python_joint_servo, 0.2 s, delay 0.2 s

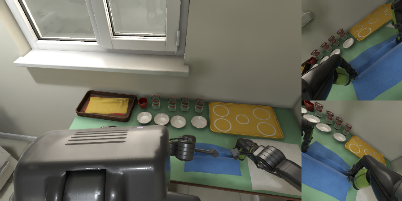R joints 56 87 -78 121 -127 39 -131, 417 -347 52, 1 12 -99, 100 5 2, 0, tips 14 37 122, 23 45 124, 4 50 122, -10 43 56, -22 42 51. L joints 62 -4 -89 93 25 -91 93, 416 -155 29, 0 -9 -100, -100 4 0, 0, tips 13 -39 125, 23 -46 124, 7 -48 126, -10 -42 56, -22 -41 51. Torso joints 378. Base. Camera -32 -86 819, 68 16 -71, 18 -98 -5
right.servo_j([0.973, 1.513, -1.358, 2.104, -2.217, 0.673, -2.285])
right.gripper.move(0.000)
right.move_thumb(0.014, 0.037, 0.122)
right.move_index(0.023, 0.045, 0.124)
right.move_middle(0.004, 0.050, 0.122)
right.move_ring(-0.010, 0.043, 0.056)
right.move_little(-0.022, 0.042, 0.051)
left.servo_j([1.090, -0.068, -1.547, 1.617, 0.441, -1.583, 1.620])
left.gripper.move(0.000)
left.move_thumb(0.013, -0.039, 0.125)
left.move_index(0.023, -0.046, 0.124)
left.move_middle(0.007, -0.048, 0.126)
left.move_ring(-0.010, -0.042, 0.056)
left.move_little(-0.022, -0.041, 0.051)
torso.move(0.378)
base.move(0.000, 0.000, 0.000)

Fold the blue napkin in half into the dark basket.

right.servo_j([0.991, 1.528, -1.339, 2.117, -2.172, 0.697, -2.314])
right.move_thumb(0.018, 0.061, 0.112)
right.move_index(0.018, 0.033, 0.118)
right.move_middle(0.005, 0.042, 0.118)
left.servo_j([1.121, -0.062, -1.513, 1.659, 0.467, -1.621, 1.616])
left.move_thumb(0.020, -0.074, 0.108)
left.move_index(0.018, -0.033, 0.118)
left.move_middle(0.004, -0.032, 0.116)
left.move_ring(-0.010, -0.043, 0.056)
left.move_little(-0.021, -0.041, 0.051)
